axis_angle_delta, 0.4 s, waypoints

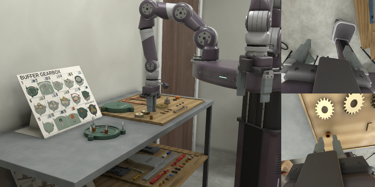R 252 -360 64, 0 1 -100, -81 -59 0, 26. L 247 340 274, 0 0 -100, 0 -100 0, 94. Base. Camera 980 1118 483, -40 -89 -20, -91 41 1

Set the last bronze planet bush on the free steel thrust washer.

right position: 0.1 0.0 -3.8; rotation: -0.45 0.14 -0.88 0.5
left position: 0.1 0.0 0.0
base: 0.0 0.0 0.0
